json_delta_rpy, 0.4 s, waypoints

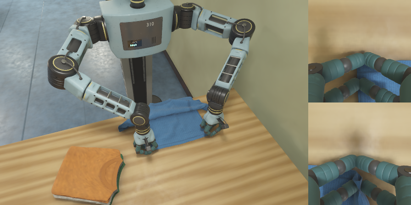R 551 -111 818, 26 0 -97, 0 -100 0, 0, tips 19 -9 125, 19 2 123, -19 7 125, -19 -9 125. L 554 215 818, 26 0 -97, 1 -100 0, 0, tips 19 9 125, 19 -1 122, -19 -6 124, -19 5 124. Base. Camera 839 -173 1567, -57 19 -80, 30 95 1

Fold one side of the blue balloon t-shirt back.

{"right": {"position": {"x": -0.1, "y": 6.5, "z": 0.9}, "rotation": {"roll": 0.0, "pitch": -0.1, "yaw": 0.1}, "grip": 0.08, "thumb": {"thumb_x": 0.0, "thumb_y": -3.8, "thumb_z": 4.0}, "index": {"index_x": 0.0, "index_y": 5.8, "index_z": 5.5}, "middle": {"middle_x": 0.0, "middle_y": 2.4, "middle_z": 3.0}, "ring": {"ring_x": 0.0, "ring_y": -1.2, "ring_z": 3.1}}, "left": {"position": {"x": 0.0, "y": -6.1, "z": 0.9}, "rotation": {"roll": 0.0, "pitch": -0.1, "yaw": 0.0}, "grip": 0.08, "thumb": {"thumb_x": 0.0, "thumb_y": 5.7, "thumb_z": 5.4}, "index": {"index_x": 0.0, "index_y": -9.1, "index_z": 7.8}, "middle": {"middle_x": 0.0, "middle_y": -5.3, "middle_z": 6.4}, "ring": {"ring_x": 0.0, "ring_y": 6.4, "ring_z": 6.4}}, "base": {"forward": 0.1, "left": 0.0, "turn_left": 0.0}}
